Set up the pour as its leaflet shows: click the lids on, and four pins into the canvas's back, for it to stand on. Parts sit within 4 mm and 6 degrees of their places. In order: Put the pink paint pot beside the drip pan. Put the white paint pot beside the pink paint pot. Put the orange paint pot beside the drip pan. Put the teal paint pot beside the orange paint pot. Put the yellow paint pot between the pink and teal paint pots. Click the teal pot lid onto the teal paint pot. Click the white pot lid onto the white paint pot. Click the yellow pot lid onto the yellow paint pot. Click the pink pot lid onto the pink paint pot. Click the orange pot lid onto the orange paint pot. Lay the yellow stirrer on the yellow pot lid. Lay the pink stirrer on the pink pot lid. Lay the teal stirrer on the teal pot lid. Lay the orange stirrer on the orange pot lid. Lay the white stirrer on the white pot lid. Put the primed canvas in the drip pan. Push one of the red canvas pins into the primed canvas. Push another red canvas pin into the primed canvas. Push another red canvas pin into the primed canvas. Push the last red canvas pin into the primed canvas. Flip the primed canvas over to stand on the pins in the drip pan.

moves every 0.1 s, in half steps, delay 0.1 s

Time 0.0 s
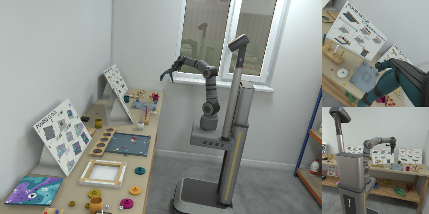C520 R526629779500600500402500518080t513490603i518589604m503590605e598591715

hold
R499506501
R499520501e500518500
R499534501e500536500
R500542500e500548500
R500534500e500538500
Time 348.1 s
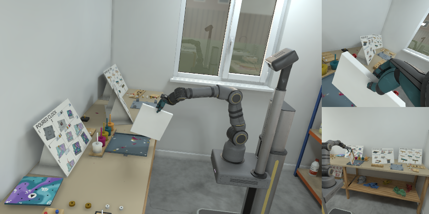C520 R508635616453588504489490599011t513526604i517550605m503550605e613599604

R500500503475538499500
R500502503476538503500
R500502503477540504500
R500504503477540507500
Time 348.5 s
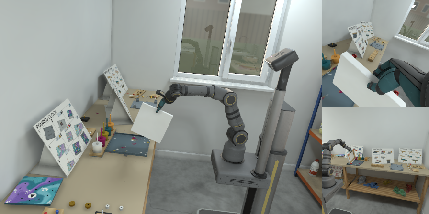C520 R508636616454589502513505599011t512526604i517550605m503550605e606602603

R499506501477538510500
R499508501478538511500
R499506501478538511500
R500506503478538511500
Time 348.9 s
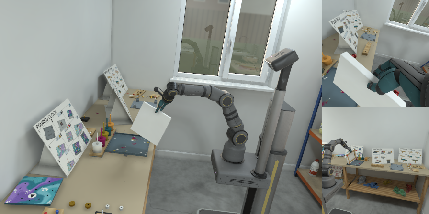C520 R507637616449586501538522590011t512526604i517550605m503550605e600605603

R500506503478538511500
R499508501477538513500
R499510501477538513500
R496512501476536516500
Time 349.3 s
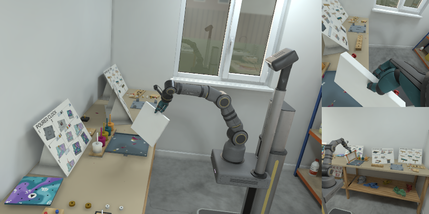C520 R507638616443582502555537575011t512526604i517550605m503550605e597607603

R494514502475536517500i500487495
R493516501475534520500e502498520
R491520502475532523500e507494526
R490522504476530524500e514490531
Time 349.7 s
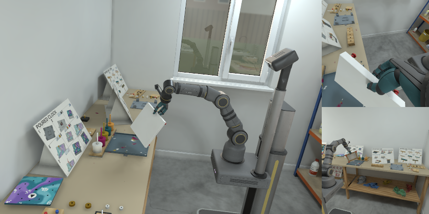C520 R505642616435576503564553555011t512526604i518549605m504550605e597607606

R489524502474528525500e517488528
R487526501476528527500e520488528
R486528502474526528500e523488523
R486528502476526530500e523490520
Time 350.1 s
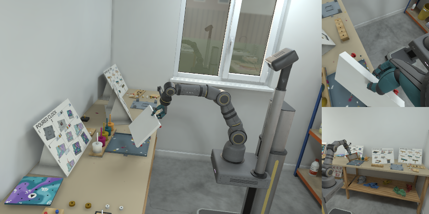C520 R503646617424565505562570534011t512525604i518549605m504550605e600605611

R486530502474526528500e521490521
R483534502476526530500e520492522
R477538502477524531500e516494524
R469548501478520536500t503523491i499489495e510498523
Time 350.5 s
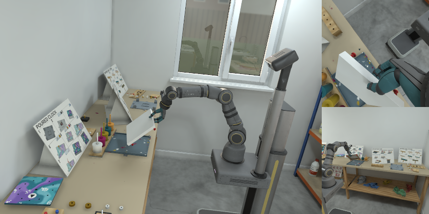C520 R499652617415551509552584513011t512525604i518549605m504550605e603604615

R462556502481518539500e503502524
R457562503484514539500e493506522
R457562503487510536500
R464550502491506529500
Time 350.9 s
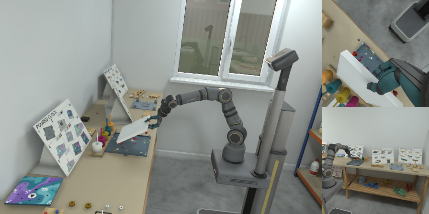C520 R493660617407535513535594500011t512525604i518549604m504550605e603604618

R476536503496504520500
R487518501499502511500
hold
R499500501
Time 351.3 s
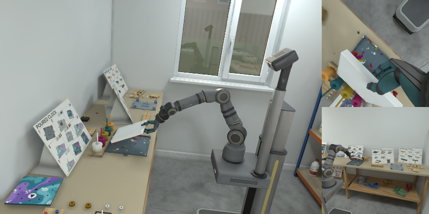C520 R488666617404524515524597496011t513525604i518549604m504550605e600606618

hold
hold
hold
R491514505502496506500
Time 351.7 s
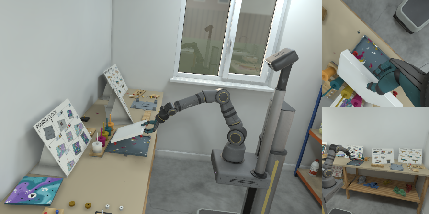C520 R488666617404524515524597497012t513525604i518549604m504550605e600606619

R484528509504492510500
R484536509504490510500
R491530505
R499518501
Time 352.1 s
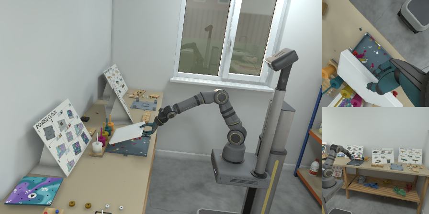C520 R486671618403520511520598499011t513525604i518549604m504550605e598607619

R500508500
hold
hold
hold
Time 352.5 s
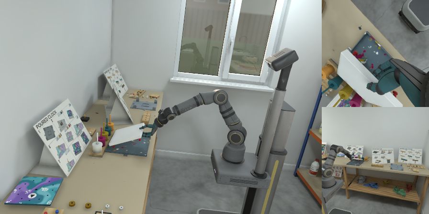C520 R486672618402519510520598499011t513525604i518549604m504549605e598607619

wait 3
R501498501
hold
hold
R499508501501502504500
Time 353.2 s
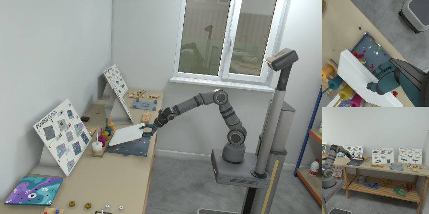C520 R486672618402520510520598499011t513525604i518549604m504549605e598607619

R500516500502502506500
R501522499502502506500
R503516500
R503510500
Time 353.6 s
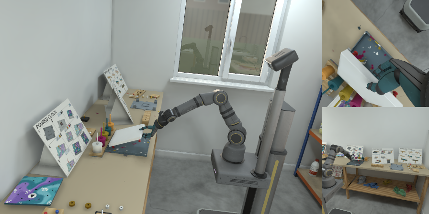C520 R486675618402517512517598500012t513525604i518549604m504549605e597607618

R503506500
R501504501
R501502501
hold
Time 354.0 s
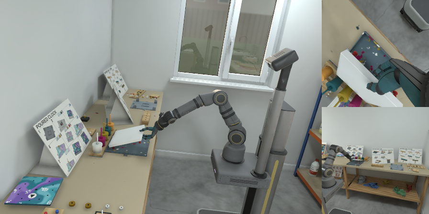C520 R486677618402517512517599500011t513525604i518549604m504550605e597607617

hold
hold
R499490501
R497484500
R497488500t503524491i500490497
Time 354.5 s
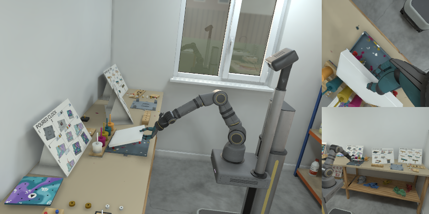C520 R486677618402517512517599500011t513525604i518549604m504550605e597607617

R499500499500502500500
R501508499
R503508497
R504504502
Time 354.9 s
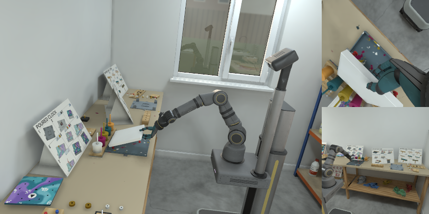C520 R486676618402517513517599500012t513525605i518550605m504550605e597607617

R503502500
hold
hold
hold
R499490501
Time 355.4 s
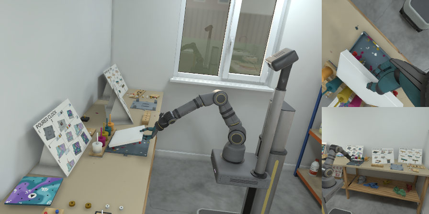C520 R486677618402517513517599500011t513525605i519550605m504550605e597607616

R496484501
R496488501500502500500
R497502503
R501510501
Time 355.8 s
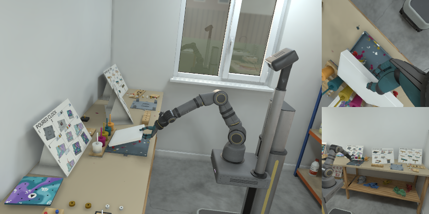C520 R486675618402517513517598500012t513525605i519550605m504550605e597607617

R501510501
R503504500
R503502500
hold
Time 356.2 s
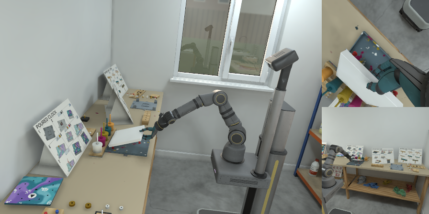C520 R486677618402517513518598500011t513525605i519550605m504550605e596608616

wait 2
R505498503t502518494i499492497m500493497
R510500502t501506498i500497499m500498499
R513502502499500493500t500499500i500501500m500501500
R508506500498500486500t500499500m500501500
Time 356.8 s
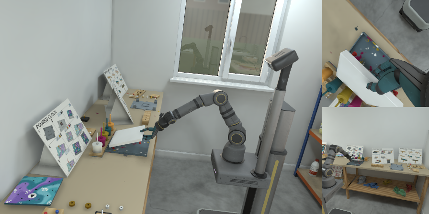C520 R487677618402517514517598500013t513524605i519550605m504550605e597607616

R507508502497498479500t500499500i500502500m500502500
R506512500496498477500t500498500i500502500m500502500
R504512502496498477500t500495500i500506500m500506500
R501514501496498477500t500491500i500513500m500513500
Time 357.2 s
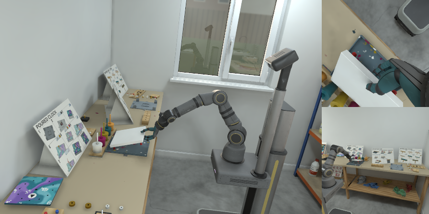C520 R489679618405528513528596499017t513523605i519553605m504553605e596608619

R500512503496498477500t500487500i500520499m500518499
R500514500496498477500t500485500i499523498m500523498
R499512501497498479500t500489500i498519498m500519498
R499512501497496479500i499505500m500513498
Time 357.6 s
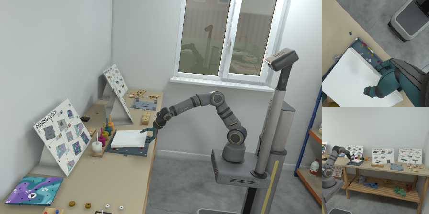C520 R489682618410543510543590497054t513509605i518576604m503575604e592612623

R496510501497496479500m500501500e473530518
R496510501496498477500i500494501m500493501e471534518
R494510502497500479500i500495501m500491502
R494508502497498481500i500495501
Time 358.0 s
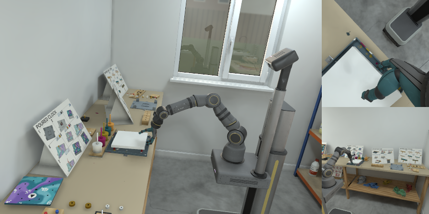C520 R489684618416553508553585497062t513505605i518578604m503580604e588616625

R494510500498498483500i500495501
R496510501498498483500
R496510501498498483500i500497500e474536504
R497510503497498484500e476534506
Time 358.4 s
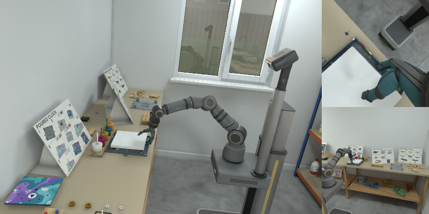C520 R488687618423564506564577496056t513504605i518574606m503574605e582623625

R497506503498500489500i500498500e483526505
hold
Ri500501500
Ri500501500
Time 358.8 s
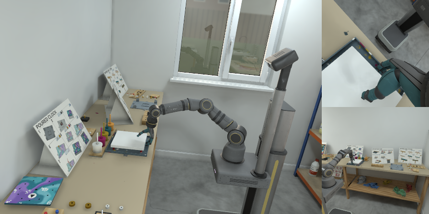C520 R488688618427569505568573495056t513505605i518573605m503574605e580626626

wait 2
R508498500
R517494501
R528478499
R536458498
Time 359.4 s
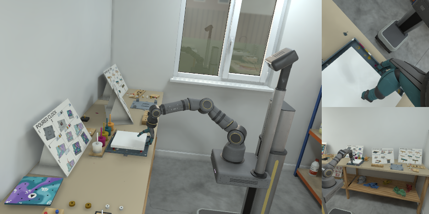C520 R489687618427569506568573495055t513505605i518573605m503572605e582624627

R548434497
R561418496e560446513
R575414494e573444518
R581416495e578448519
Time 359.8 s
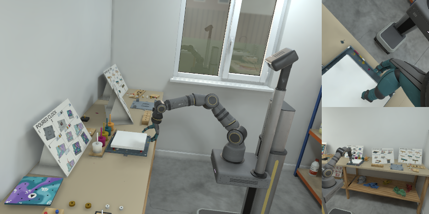C520 R497678617427568506568573495056t513505605i518573605m503574605e589617628

R580426493e576454513
R571436496e567464512
R551456497e548478511
R534470499e529488509
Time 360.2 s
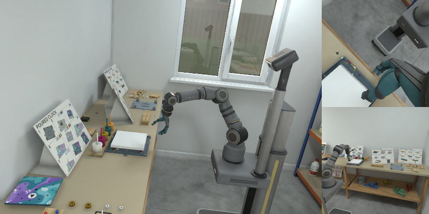C520 R512663616427568506568573495056t513505605i518573605m503574605e604607631

R516486499
R508492500
hold
hold
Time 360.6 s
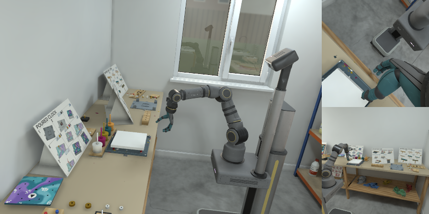C520 R515660616427568506568573495056t513505605i518573605m503574605e606606632

hold
hold
hold
hold
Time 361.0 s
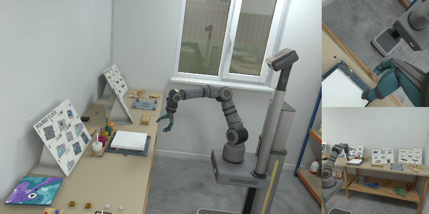C520 R515660616427569506568573495056t513505605i518573605m503574605e607606632

hold
hold
hold
hold
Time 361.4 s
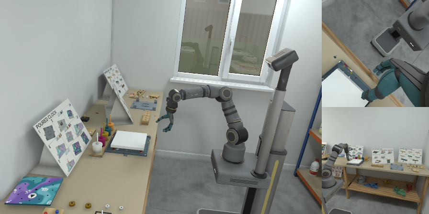C520 R515660616427569506568573495056t513505605i518573605m503574605e607606632

done
